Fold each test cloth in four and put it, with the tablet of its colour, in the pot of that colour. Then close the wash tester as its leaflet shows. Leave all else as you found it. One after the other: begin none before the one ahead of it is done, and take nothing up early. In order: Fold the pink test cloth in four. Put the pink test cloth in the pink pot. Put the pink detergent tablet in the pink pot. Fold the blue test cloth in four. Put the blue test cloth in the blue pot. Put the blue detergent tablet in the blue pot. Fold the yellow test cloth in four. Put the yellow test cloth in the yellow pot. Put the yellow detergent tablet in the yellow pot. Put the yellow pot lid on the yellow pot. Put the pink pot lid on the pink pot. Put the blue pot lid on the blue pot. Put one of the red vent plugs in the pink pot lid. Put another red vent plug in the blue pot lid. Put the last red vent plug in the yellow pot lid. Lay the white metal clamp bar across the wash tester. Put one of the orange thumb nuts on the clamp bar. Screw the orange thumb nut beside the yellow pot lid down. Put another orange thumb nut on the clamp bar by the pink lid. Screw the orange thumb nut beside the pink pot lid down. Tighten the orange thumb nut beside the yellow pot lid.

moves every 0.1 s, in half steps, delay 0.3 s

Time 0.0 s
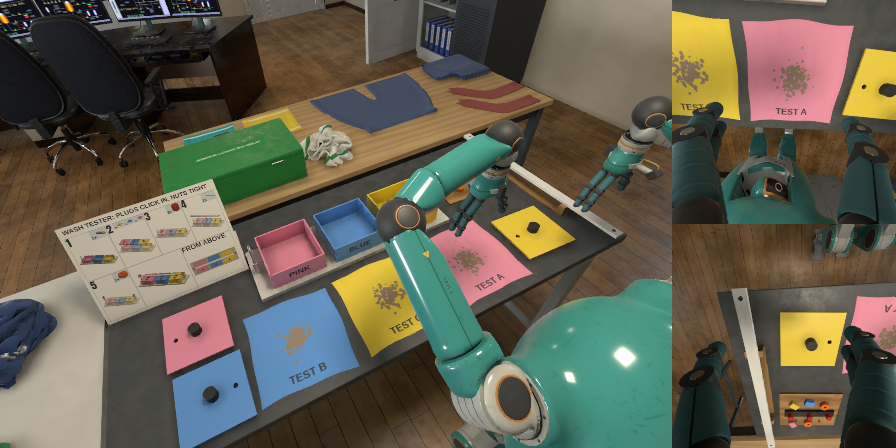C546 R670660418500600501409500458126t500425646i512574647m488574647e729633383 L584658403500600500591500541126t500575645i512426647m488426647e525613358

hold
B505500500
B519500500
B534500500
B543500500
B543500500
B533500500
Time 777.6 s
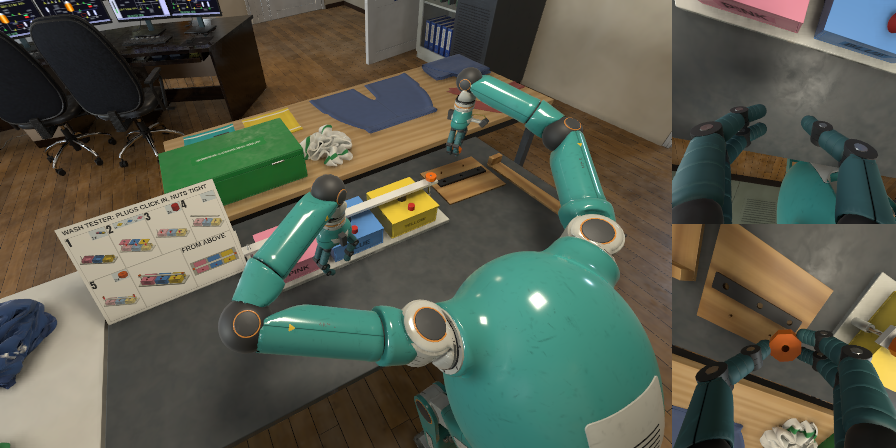C546 R594667496500600500447500415025t500479645i512522646m488521646e649633452 L492669382500600500581500558038t500528646i512473647m488473647e455629320

R454486450498468500500e478486499
R450492454498468500500e474488499
R446492457500466502500e470480497
R442494457500466502500e466482496
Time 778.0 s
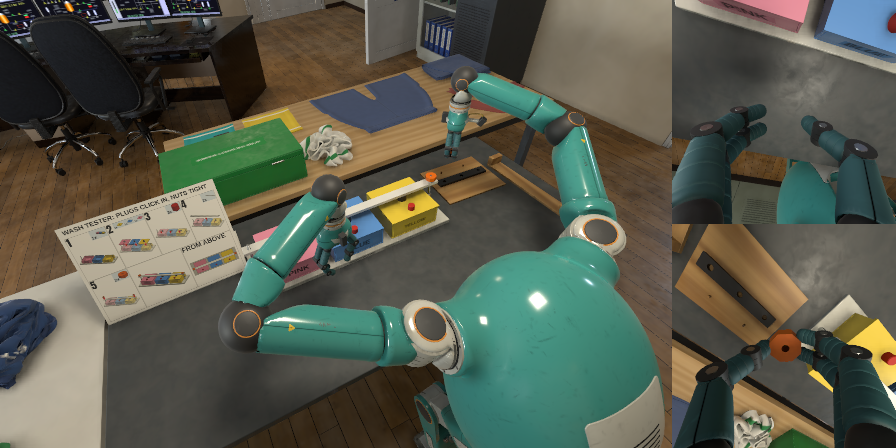C546 R586662484500600500470500405025t500479645i512522646m488521646e647629451 L492669382500600500581500558038t500528646i512473647m488473647e455629320

R440496457498468500500e458490498
R442498461498472500500
R447498469500476502500
R461498478500482502500
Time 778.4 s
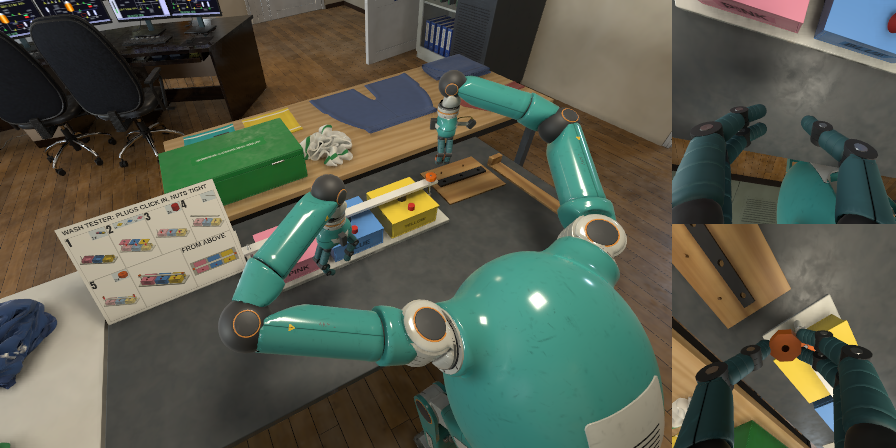C546 R574661474500600500495500400025t500479645i512522646m488521646e639625450 L492669382500600500581500558038t500528646i512473647m488473647e455629320

R477500489500488500500
R488500495
hold
hold
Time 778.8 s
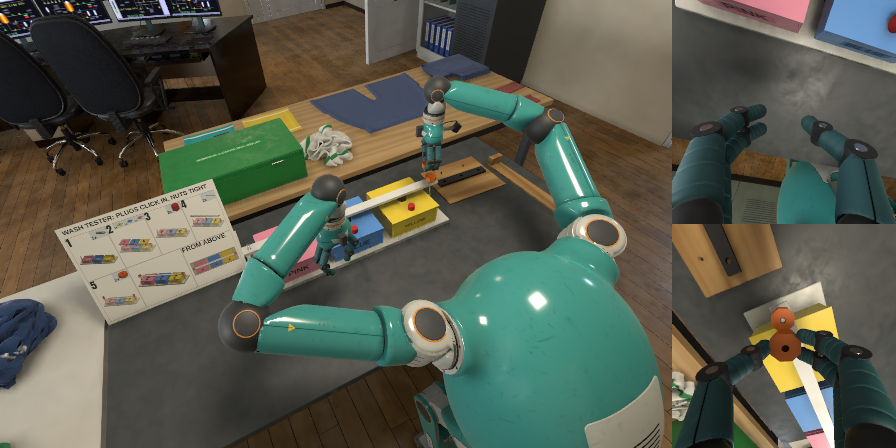C546 R564660468500600500512500401025t500479645i512522646m488521646e632625450 L492669382500600500581500558038t500528646i512473647m488473647e455629320

hold
B500501500
B500503500
B500506500
B500510500
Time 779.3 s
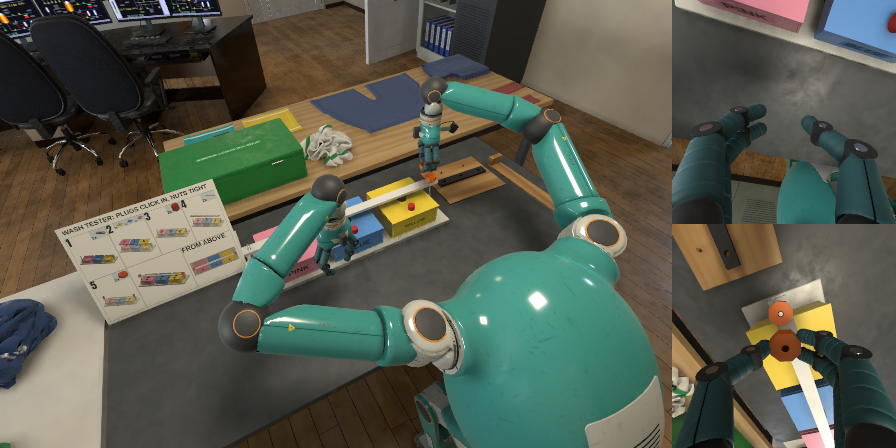C546 R563660468500600500513500401025t500479645i512522646m488521646e631625450 L492669382500600500581500558038t500528646i512473647m488473647e455629320

B500513500
B500516500
B500519499
B500521499
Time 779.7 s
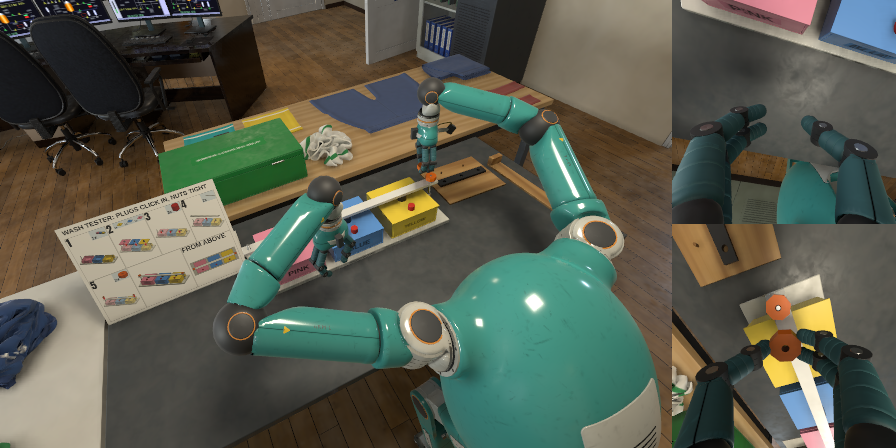C546 R559660466500600500513500401025t500479645i512522646m488521646e628625448 L488669381500600500581500558038t500528646i512473647m488473647e451629319

B500524500
B500527500
B500529499
B500531499
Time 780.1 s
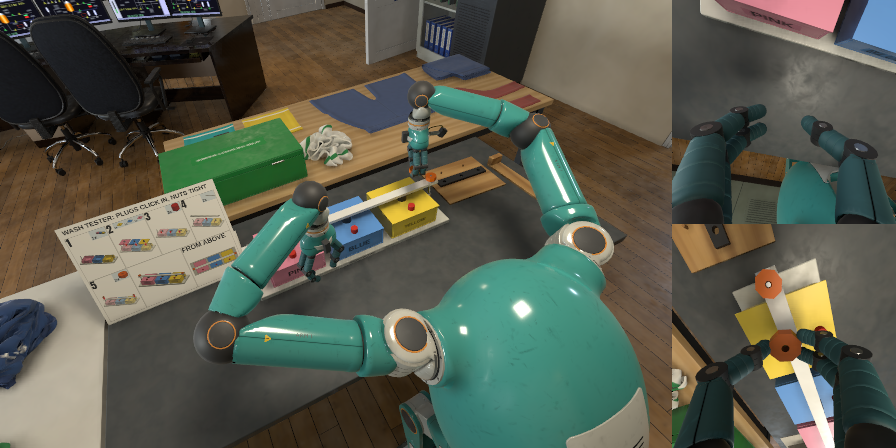C546 R551660463500600500513500401025t500479645i512522646m488521646e620625444 L480669377500600500581500558038t500528646i512473647m488473647e443629315

B500533500
B500535500
B500536499
Rt500519493i500483494 B500537499
